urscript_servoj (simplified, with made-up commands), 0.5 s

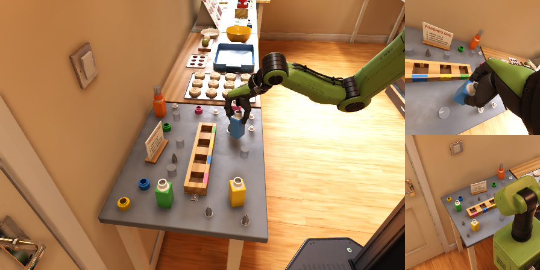R joints 8 23 112 -94 47, 486 -321 127, -1 7 -100, 71 -70 -6, 33, tips 15 19 124, 24 66 126, 6 67 125, -10 42 56. Torso joints 803. Base. Camera 603 379 657, 0 -76 -65, -100 2 -2
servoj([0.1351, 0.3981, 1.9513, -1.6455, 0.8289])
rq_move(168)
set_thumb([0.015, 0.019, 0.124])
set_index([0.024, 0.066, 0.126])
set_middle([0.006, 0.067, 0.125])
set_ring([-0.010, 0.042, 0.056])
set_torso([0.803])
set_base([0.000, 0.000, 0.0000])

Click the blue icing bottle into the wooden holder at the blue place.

servoj([0.3252, 0.2181, 1.7490, -1.4924, 0.4116])
rq_move(207)
set_thumb([0.019, 0.055, 0.112])
set_index([0.021, 0.048, 0.119])
set_middle([0.005, 0.051, 0.118])
set_ring([-0.010, 0.042, 0.057])
set_base([0.000, 0.000, -0.0003])
